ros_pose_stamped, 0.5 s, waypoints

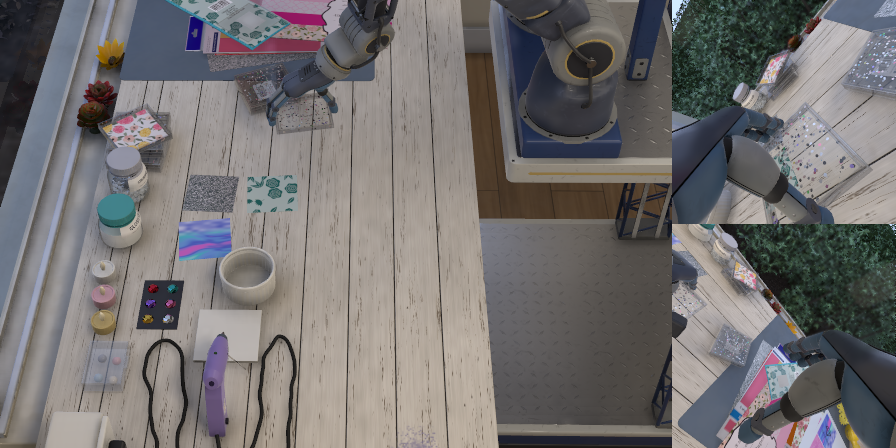R 569 -134 267, 0 0 -100, 100 0 0, 81, tips 13 -10 103, 18 89 104, 3 90 105, -11 90 102. L 652 61 92, 5 1 -100, -99 -15 -5, 81, tips 13 19 99, 17 -90 104, 4 -90 105, -10 -90 102. Camera 535 1540 1416, 3 -67 -74, -100 -2 -2
right_pose: {position: {x: 0.5686, y: -0.1339, z: 0.2669}, orientation: {x: -0.707, y: -0.707, z: 0.001, w: 0.000}}
right_gripper: {position: 0.0806}
right_thumb: {thumb_x: 0.0125, thumb_y: -0.0103, thumb_z: 0.1033}
right_index: {index_x: 0.0178, index_y: 0.0890, index_z: 0.1043}
right_middle: {middle_x: 0.0033, middle_y: 0.0896, middle_z: 0.1053}
right_ring: {ring_x: -0.0106, ring_y: 0.0899, ring_z: 0.1022}
left_pose: {position: {x: 0.6522, y: 0.0612, z: 0.0915}, orientation: {x: -0.757, y: 0.653, z: -0.017, w: 0.020}}
left_gripper: {position: 0.0806}
left_thumb: {thumb_x: 0.0127, thumb_y: 0.0189, thumb_z: 0.0989}
left_index: {index_x: 0.0175, index_y: -0.0903, index_z: 0.1036}
left_middle: {middle_x: 0.0035, middle_y: -0.0905, middle_z: 0.1052}
left_ring: {ring_x: -0.0104, ring_y: -0.0901, ring_z: 0.1016}

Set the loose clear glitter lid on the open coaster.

right_pose: {position: {x: 0.5686, y: -0.1340, z: 0.2668}, orientation: {x: -0.707, y: -0.707, z: 0.001, w: 0.000}}
left_pose: {position: {x: 0.6974, y: 0.0621, z: 0.0928}, orientation: {x: -0.784, y: 0.620, z: -0.026, w: 0.023}}
left_thumb: {thumb_x: 0.0112, thumb_y: 0.0147, thumb_z: 0.1003}
left_index: {index_x: 0.0174, index_y: -0.0873, index_z: 0.1043}
left_middle: {middle_x: 0.0039, middle_y: -0.0886, middle_z: 0.1055}
left_ring: {ring_x: -0.0104, ring_y: -0.0874, ring_z: 0.1024}
